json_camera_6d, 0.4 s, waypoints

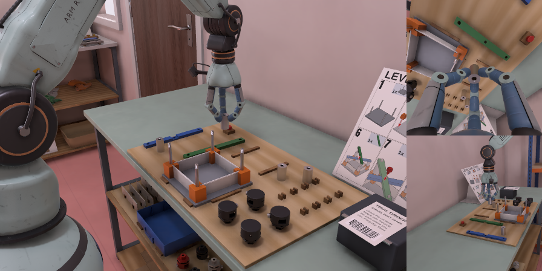R 57 -54 1000, 4 90 43, 83 -27 49, 18, tips 0 -17 146, 14 8 146, -15 9 146. Base. Camera 517, -3 -91 -42
{"arm": {"position": [0.057, -0.054, 1.000], "rotation": [-0.555, -0.339, 0.760, 0.831, -0.269, 0.487], "gripper": 0.018, "thumb": [0.000, -0.017, 0.146], "index": [0.014, 0.008, 0.146], "middle": [-0.015, 0.009, 0.146]}, "base": [0.000, 0.000, 0.000]}

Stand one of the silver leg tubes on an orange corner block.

{"arm": {"position": [0.023, -0.053, 0.970], "rotation": [-0.550, -0.336, 0.764, 0.835, -0.246, 0.493], "gripper": 0.003, "thumb": [0.000, -0.011, 0.144], "index": [0.007, 0.004, 0.143], "middle": [-0.009, 0.006, 0.144]}, "base": [0.000, 0.000, 0.000]}
